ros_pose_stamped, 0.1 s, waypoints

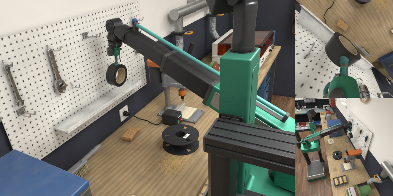R 202 839 468, 0 13 -99, -57 -82 -10, 0. Camera -778 -5 880, 74 51 -43, 53 -84 -10
pose: {position: {x: 0.2017, y: 0.8393, z: 0.4675}, orientation: {x: -0.953, y: 0.297, z: 0.021, w: 0.060}}
gripper: {position: 0.0000}

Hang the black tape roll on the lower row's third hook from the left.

pose: {position: {x: 0.2707, y: 0.8494, z: 0.4702}, orientation: {x: -0.954, y: 0.298, z: 0.011, w: 0.032}}
